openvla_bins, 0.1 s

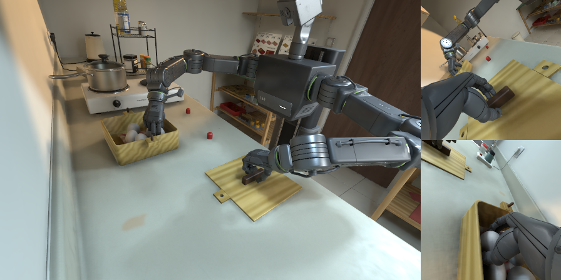R -183 -18 715, -8 85 52, -1 52 -85, 38, tips 13 12 105, 19 62 105, 5 63 105, -9 36 47, -18 35 43. L 126 100 579, -17 76 63, 57 60 -57, 27, tips 13 -19 105, 20 -59 105, 5 -59 105, -8 -34 56, -17 -33 50. Base. Camera 403, 7 -85 -52

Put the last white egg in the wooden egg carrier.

128 129 128 128 128 128 71 128 126 129 128 129 129 129 129 128 128 128 128 128 128 128 128 128 128 128 128 128 83 128 126 128 128 129 128 128 128 128 128 128 128 128 128 128 128 128 128
